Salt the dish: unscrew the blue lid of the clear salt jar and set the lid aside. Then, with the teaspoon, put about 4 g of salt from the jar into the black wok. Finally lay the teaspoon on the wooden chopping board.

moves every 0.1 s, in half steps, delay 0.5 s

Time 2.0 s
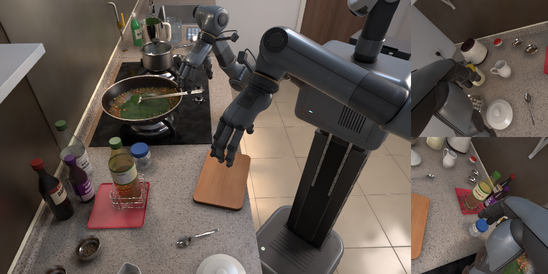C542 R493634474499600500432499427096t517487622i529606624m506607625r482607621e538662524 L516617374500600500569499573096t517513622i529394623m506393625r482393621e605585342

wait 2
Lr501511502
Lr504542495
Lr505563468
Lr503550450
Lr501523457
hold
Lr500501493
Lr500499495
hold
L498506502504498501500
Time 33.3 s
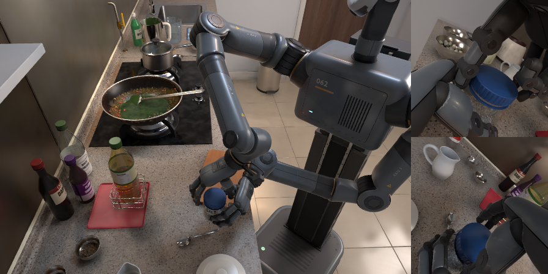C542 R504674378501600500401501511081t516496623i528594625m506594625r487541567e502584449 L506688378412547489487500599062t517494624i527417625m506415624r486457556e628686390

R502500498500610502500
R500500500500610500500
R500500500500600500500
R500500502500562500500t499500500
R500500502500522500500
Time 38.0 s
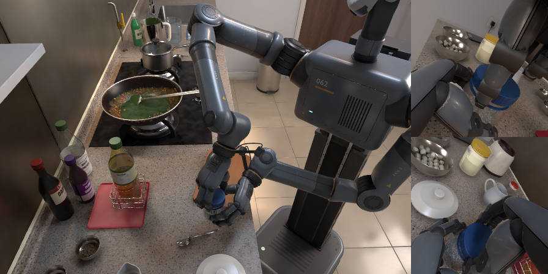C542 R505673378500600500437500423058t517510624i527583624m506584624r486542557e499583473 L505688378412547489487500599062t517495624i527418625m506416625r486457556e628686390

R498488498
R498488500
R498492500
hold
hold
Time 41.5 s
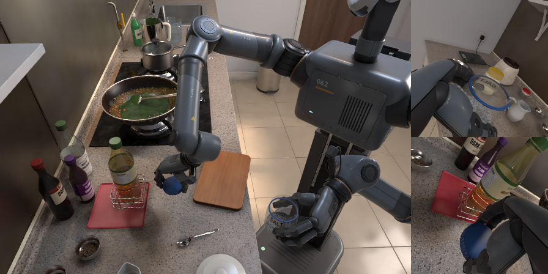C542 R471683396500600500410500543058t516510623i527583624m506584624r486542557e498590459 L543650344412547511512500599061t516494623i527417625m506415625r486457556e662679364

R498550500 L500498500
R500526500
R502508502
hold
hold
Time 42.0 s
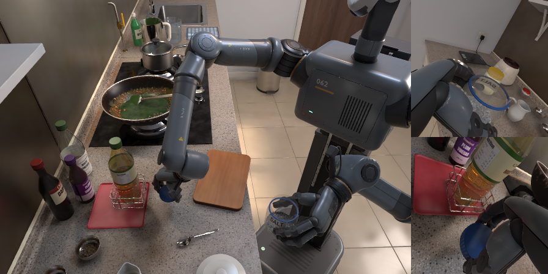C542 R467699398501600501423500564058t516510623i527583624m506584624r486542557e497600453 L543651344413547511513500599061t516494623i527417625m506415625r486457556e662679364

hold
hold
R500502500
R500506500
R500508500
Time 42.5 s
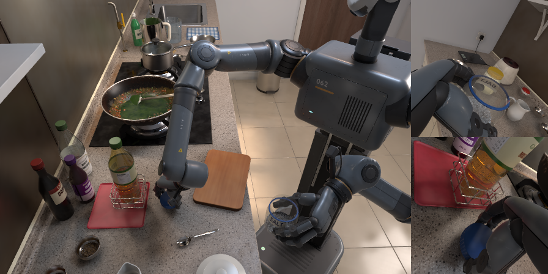C542 R467703398500600500423500564058t516510623i527583624m506584624r486542557e497602451 L543650344412547511513500599061t516494623i527417625m506415625r486457556e662679364

R500510500
R500510500
R500510502
R500510502
R500510502
R500510500498500500500
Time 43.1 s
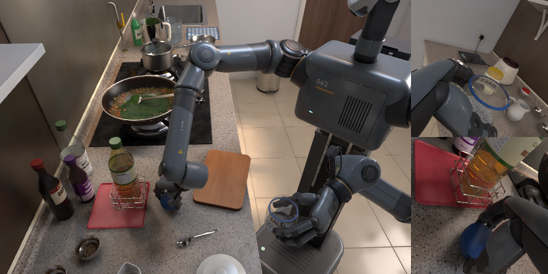C542 R467705398500600500423500564058t516510623i527583624m506584624r486542557e497603451 L543650344412547511513500599061t516494623i527417625m506415625r486457556e662679364

R500510500
R500500500500500500500
hold
hold
Rt505538491i499482498
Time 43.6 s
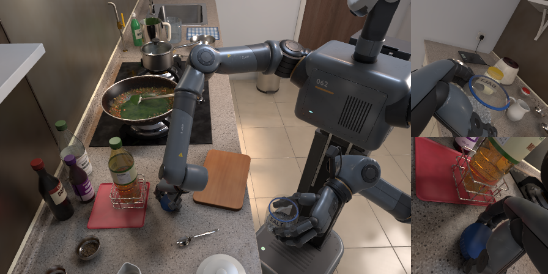C542 R467707398500600500423500564058t516510623i527583624m506584624r486542557e497605450 L543650344412547511513500599061t516494623i527417625m506415625r486457556e662679364

hold
hold
Rt503529495i499486499m500485497
Rt500510500i500495500m500495500
Rt499500500i500501500m500501500
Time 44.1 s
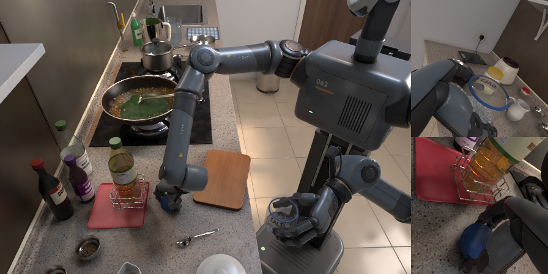C542 R467707398500600500423500564058t516510623i527583624m506584624r486542557e497605450 L543650344412547511513500599061t516494623i527417625m506415625r486457556e662679364

R500500500t499499500i500501500m500501500
Rt500499500i500502500m500502500
Rt500499500i500502500m500502500
Rt501495500i501506500m500506500r500499501
Rt501490500i501510500m500513500r500499505
Rt501489500i501511500m500518499r500498506
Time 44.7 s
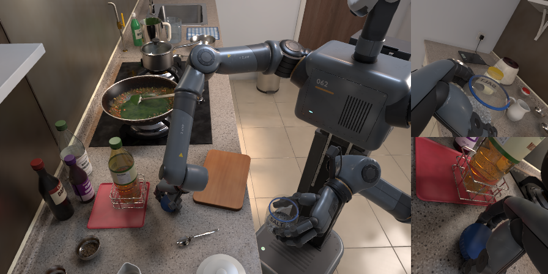C542 R467707398500600500423500564061t516507624i527585625m506585625r486542557e497605450 L543650344412547511513500599061t516494623i527417625m506415625r486457556e662679364

Rt500494500i501506500m500516499r500499506
Rm500506500r500499505
Rm500496500
Rm500492501
hold
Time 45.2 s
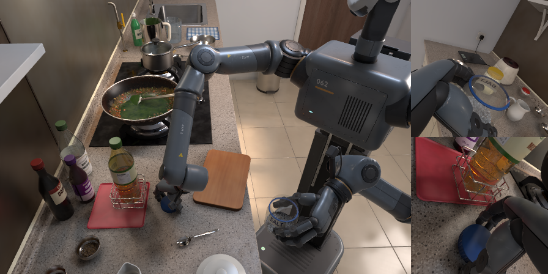C542 R467707398500600500423500564079t517499624i528594625m506595625r487541560e497605450 L543650344412547511513500599061t516494623i527417625m506415625r486457556e662679364

hold
Rm500498500
Rm500498500
Rm500498500
R500498500 Lt505464494i499519497
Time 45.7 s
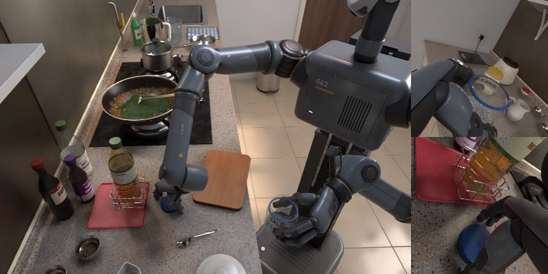C542 R467707398500600500423500564086t517496624i528598625m506599625r487540566e497605450 L543650344412547511513500599061t516494623i527417625m506415625r486457556e662679364

R500484500
R500468500
R500458500
R500454502m500501500
R502458500
R500470500
R500484500 Lt502464495
hold
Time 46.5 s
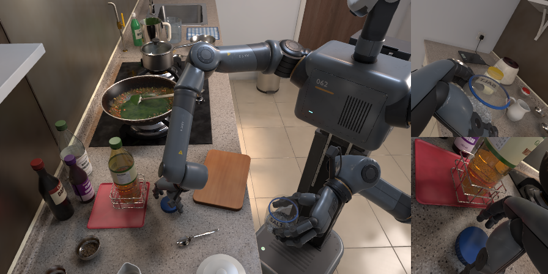C542 R467701398500600500423500564085t517495624i528598625m506597625r487540566e496602452 L543650344412547511513500599061t518494623i527417625m506415625r486457556e662679364

hold
hold
Rm500499500
Rt500498500i500502500m500486498
Rt500495499i500505500m500460483
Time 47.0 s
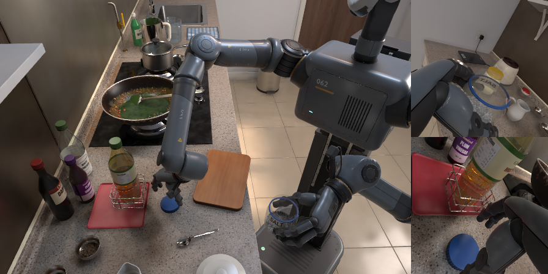C542 R467694398500600500423500564086t517495624i528598625m506598625r487540566e497598454 L543650344412547511513500599061t517494623i527417625m506415625r486457556e662679364

Rt500493498i500507499m500454465
Rt500494498m500465455
Rt500496499
hold
Rm500499496
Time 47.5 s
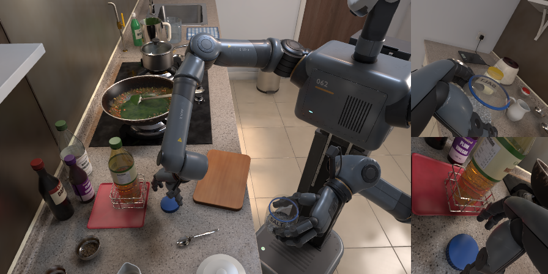C542 R467694398500600500423500564080t517493623i529601625m506578620r487540566e497598454 L543650344412547511513500599061t517494623i527417625m506415625r486457556e662679364

hold
hold
hold
hold
hold
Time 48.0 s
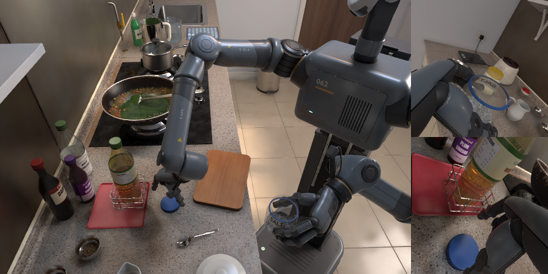C542 R467694398500600500423500564070t517487622i529604624m506544575r487540566e497598454 L543650344412547511513500599061t517494623i527418625m506415625r486457556e662679364

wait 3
R505500495500506500500t500511502i499496501
R512498489500510500500t500516501i499490500
R517498484498514498500t500516497i499490500
R521500482498516498500t500512492i499492499
R524500479500518498500t500512485i499491492
R528500476500522498500t500511488i499488486
R528498474498524498500t500510492i499489485
R528498474498522498500t500510497i499490491
R528500474499522496500t500511499i499490497
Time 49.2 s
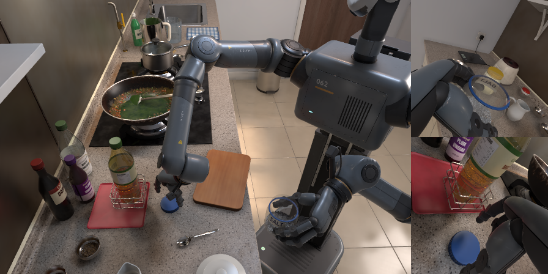C542 R470694395501600499429501570047t517504621i528592625m506544575r487540566e497599451 L543650344412547511513500599061t517494623i527418625m506415625r486457556e662679364

R530502474497522496500t500504500i499489500
R530502476498522498500i499495500
R528502474498522498500i500496500
R528504474498524498500t501500500
R528508476498524498500t501502500
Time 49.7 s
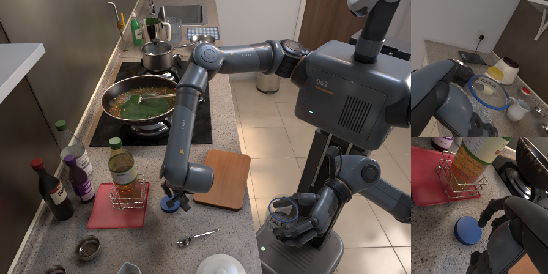C542 R477694388502600497444503583021t517521607i526574609m506544575r487540566e499603443 L543650344413547511513500599061t517494623i527418625m506415625r486457556e662679364

R528510476498522498500t501500500
R528510474498522498500t500503499i500496498m500500499
R526510477498522498500t500502500i500499500
R526510477498522498500i500498499
R528510476498522498500i500502501
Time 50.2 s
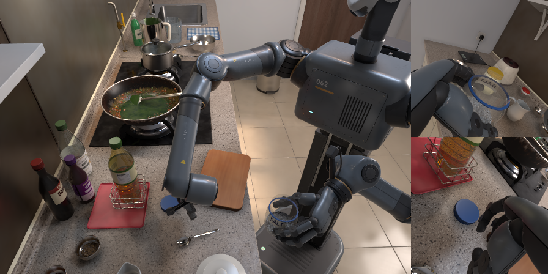C542 R485695381504600495464506593014t517525608i526565609m506544575r487540566e502608437 L543650344412547511513500599061t517494623i527418625m506415625r486457556e662679364

R526510479498520498500t500501500m500500501
R523512481498516500500
R517516484498510500500
R510520490
R504520497
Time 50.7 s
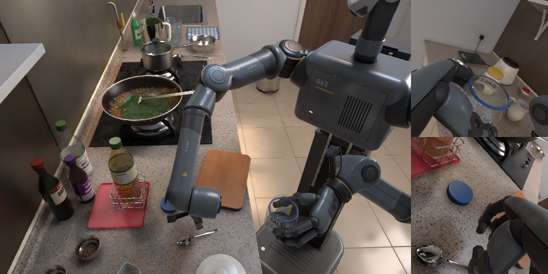C542 R493698374504600492487509599010t518527608i525563608m506544574r487540566e506613431 L543650344413547511513500599061t517494623i527418625m506415625r486457556e662679364

R500512500
R500504502
hold
Lt502464495i499518498
hold
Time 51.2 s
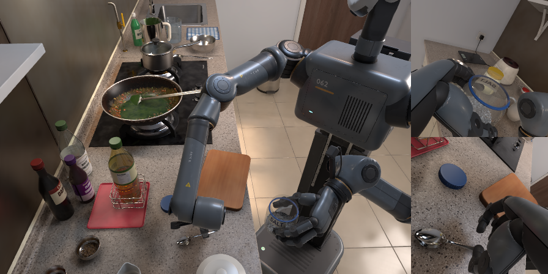C542 R497702370503599491495510599010t518528608i526565609m506544575r487540566e508618427 L543650344412547511513500599061t517494623i527418625m506415625r486457556e662679364

R500504498500502500500
R501508496
R501510496
R501510496498500500500
R501510496
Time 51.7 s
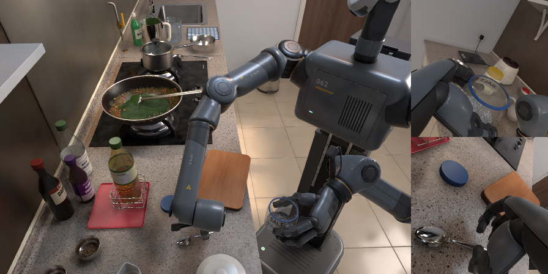C542 R497703371504599491495510599010t518528608i526565609m506544575r487540566e508618427 L543650344412547511513500599061t516494623i527417625m506415625r486457556e662679364

R502510498
R502512498500502500500
R500512498
R500510498
R500510500
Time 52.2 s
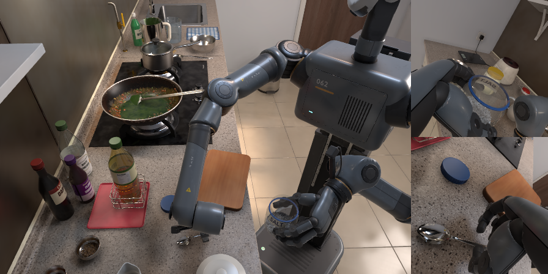C542 R497705370503599490496510599010t518528608i526565609m506544575r487540566e509620426 L543650344412547511513500599061t516494623i527417625m506415625r486457556e662679364

R502510500
R500510500
R500510500
R500512500
R500500500
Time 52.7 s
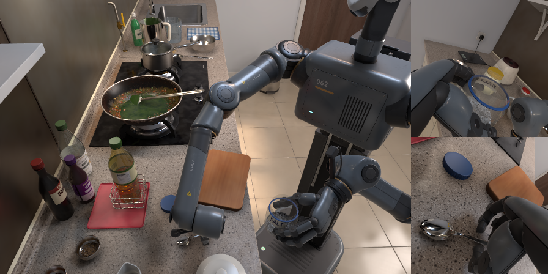C542 R497709369503599490497510599010t518528608i526565609m506544575r487540566e511623425 L543650344413547511513500599061t516494623i527417625m506415625r486457556e662679364

Lt504464495m499518496
hold
hold
hold
hold
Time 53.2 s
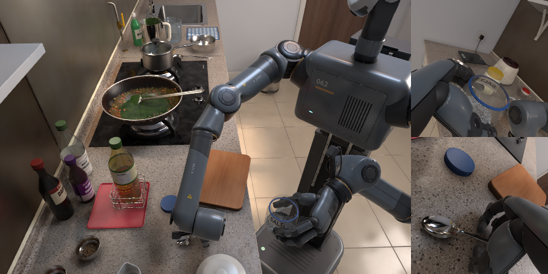C542 R497710369503599490497510599010t518528608i526565609m506544575r487540566e511624424 L543650345412547511513500599061t516494623i527417625m506415625r486457556e662679364

Ri500499500
Rt500505500i500495500
hold
Ri500495500
Ri500495500
Ri500495500
Rt499502500i499495500
Rt499503500i499495500
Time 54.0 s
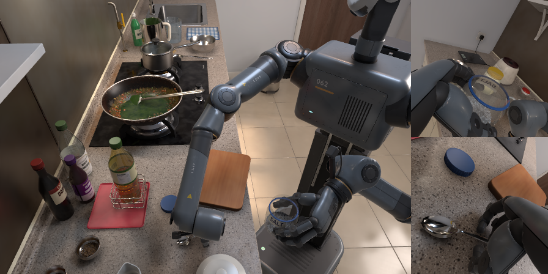C542 R497711369503599490497510599006t518530608i525562609m506544575r487540566e511624425 L543650344412547511513500599062t516494623i527417625m506415625r486457556e662679364

Rt500504500i500495500
Rt500500499i500499500
Rt501503498i500497497m500500499
Rt501506496i499494495m500500497r500500497
Rt501508496i499493495 Lt505464495m499518496
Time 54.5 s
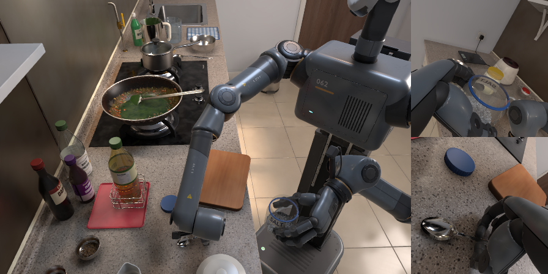C542 R497711369503599490497510599000t517534608i525554609m506544575r487540566e511624425 L543650344412547511513500599062t516494623i527417625m506415625r486457556e662679364

R500500502m500500497r500500497
Rt502505499i500496498m500500497r500500497
Rt502506499i500496499m500500497r500500497
R500504500t502507498m500500497r500500497
Ri500495498m500500497r500500497
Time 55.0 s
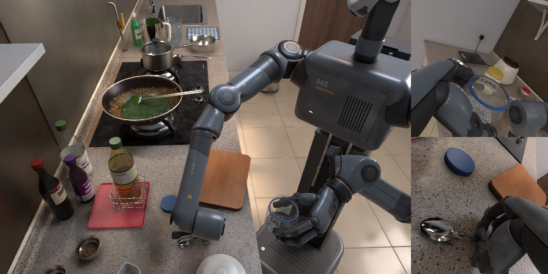C542 R497711369503599490497510599000t517536606i524551608m506544573r487540565e511624425 L543650344412547511513500599062t516494623i527417625m506415625r486457556e662679364

hold
Ri499494497m500500497r500501498
hold
hold
Rt503507497m500501498r500501499
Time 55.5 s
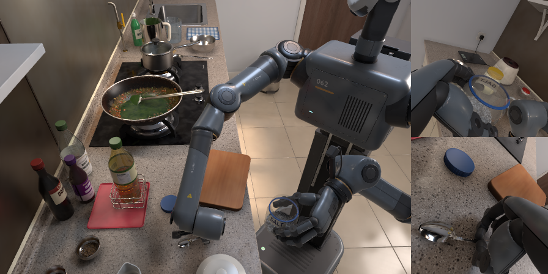C542 R497710369503599490497510599000t516537606i524551608m506544569r487540560e511624425 L543650344412547511513500599062t517494623i527417625m506415625r486457556e662679364

hold
hold
hold
R498490502 Lt502464494i499519497m499518496
R498472502r500501500
R500458500t502506498i500496498
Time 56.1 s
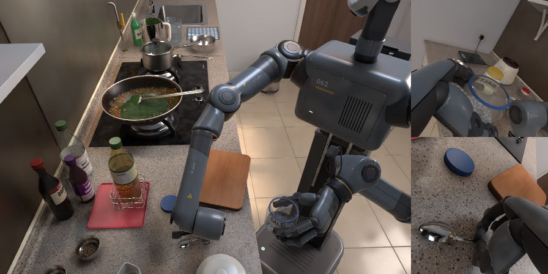C542 R497710369503599490497510599000t516537606i524550608m506545564r487542557e511624425 L543650344412547511513500599062t517494623i527417625m506415625r486457556e662679364

R502454500
R500460500
R500468500t502505497
R500482500
hold
hold
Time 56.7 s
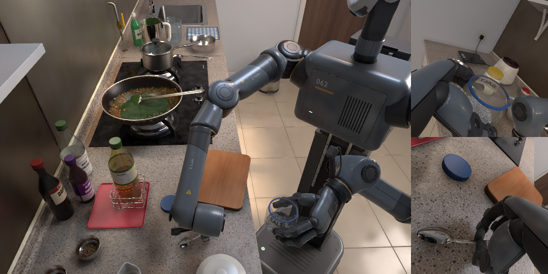C542 R497703369503599490497510599000t517538607i524550608m506545564r486543557e509619426 L543650344412547511513500599061t516494623i527417625m506415625r486457556e662679364

hold
R510480510500500498500 L491496508491504504500
R518456521497498496500 L479494516483508505500
R524436530491496487500 L470494524475510509500
R529426535485494476500 L465492527469510510500
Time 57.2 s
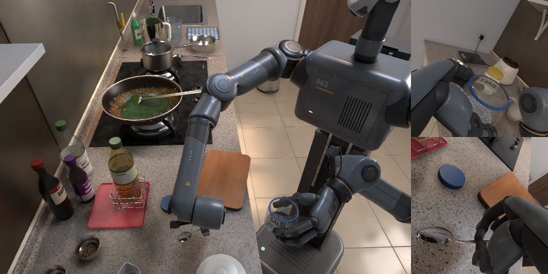C542 R497698369503599490497510599000t517537607i524550608m506545564r486543557e508616427 L543650344413547511513500599061t516494623i527418625m506415625r486457556e662679364

R532420539482492471500 L463492530467512510500
R532420541482492469500 L461490530470514512500e489500494
R534418538484492469500 L463492528470512512500e487500494
R534418536484492469500 L462492526468512512500
R534418538483492467500 L462492526468514512500
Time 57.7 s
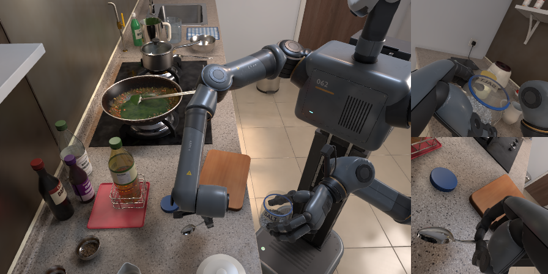C542 R502688373510598485495515599000t517537607i524550608m506545564r486543557e501608438 L538649348411544510518515597061t516494623i527418625m506415625r486457556e660680364

R537420542483492467500 L463492528468514512500
R537422542485490466500 L463490530468512512500
R539426541485490466500 L463492528469512510500e474504505
R541426543485492466500 L462492526469514510500e473504505
R541428543485492466500 L464490525468514512500e470508514
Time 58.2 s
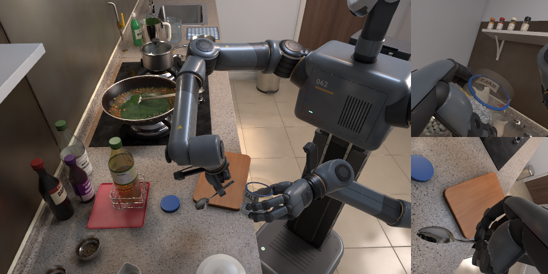C542 R512666383538588471494533594000t517537607i524550608m506545564r486543557e495600460 L527647355408537508526546585061t516494623i527418625m506415625r486457556e656680363

R541428543487490466500 L464490525470512512500e466512525
R541428543488490468500 L466492525472512512500e466514533
R539432541488492472500 L471494520475510509500e474504511
R533442532493496475500 L478500514483508505500e484486472
R513464504500502478500 L489498506491504504500t504464495i499518498m499518496e494484467
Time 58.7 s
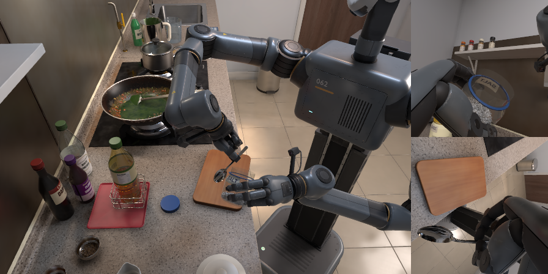C542 R523645395564568464499548588000t517537607i524550608m506545564r486543557e495597478 L516644362405530509529571564061t516494623i527418625m506415625r486457556e648682366

R491486475504508477500 Le499492484
R480496461505510475500
R479498463507510474500e492512467 L500498500t503460493i498522496m500521495
R482498471506510478500 Le500500500
R490498480503508485500
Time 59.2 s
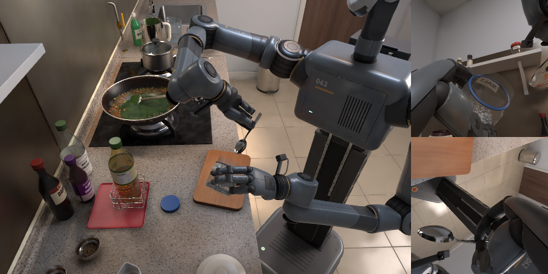C542 R533626404581545462509555583000t517537607i524550608m506545564r486543557e497596488 L508643368404524511527586543061t516494623i527418625m506415625r486457556e642681366

R496500491500504492500i500497498
hold
hold
R486508492491498498500
R472516483485496495500
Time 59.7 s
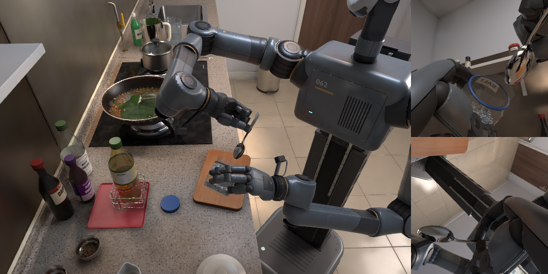C542 R529624396585530457525547584000t517537607i524550608m506545564r486543557e495599481 L508643368404524511527586543061t516494623i527418625m506415625r486457556e642681365

R471522475489498496500
R478524472496500499500
R482526469
R484526470500500500500
R486524472502500498500
